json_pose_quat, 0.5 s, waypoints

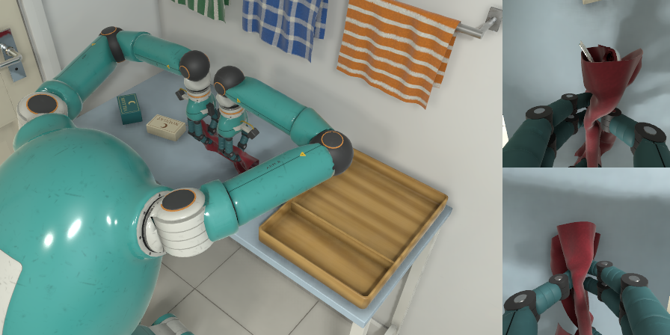R 443 -50 83, 8 0 -100, -100 1 -8, 1, tips 0 -16 145, 12 2 146, -12 2 146. L 439 55 84, 8 -1 -100, 100 -1 8, 0, tips 0 13 144, 12 0 145, -12 1 146. Base. Camera -294 -730 966, 56 47 -68, 65 -76 1
{"right": {"position": [0.443, -0.050, 0.083], "rotation": [0.029, -0.704, 0.709, -0.027], "gripper": 0.001, "thumb": [0.000, -0.016, 0.145], "index": [0.012, 0.002, 0.146], "middle": [-0.012, 0.002, 0.146]}, "left": {"position": [0.439, 0.055, 0.084], "rotation": [0.032, 0.710, 0.703, 0.026], "gripper": 0.000, "thumb": [0.000, 0.013, 0.144], "index": [0.012, 0.000, 0.145], "middle": [-0.012, 0.001, 0.146]}, "base": [0.000, 0.000, 0.000]}

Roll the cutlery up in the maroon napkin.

{"right": {"position": [0.451, -0.050, 0.072], "rotation": [0.045, -0.703, 0.708, -0.045], "gripper": 0.000, "thumb": [0.000, -0.006, 0.141], "index": [0.012, -0.006, 0.142], "middle": [-0.012, -0.006, 0.143]}, "left": {"position": [0.446, 0.054, 0.072], "rotation": [0.049, 0.709, 0.702, 0.044], "thumb": [0.000, 0.007, 0.141], "index": [0.012, 0.005, 0.143], "middle": [-0.012, 0.008, 0.142]}}
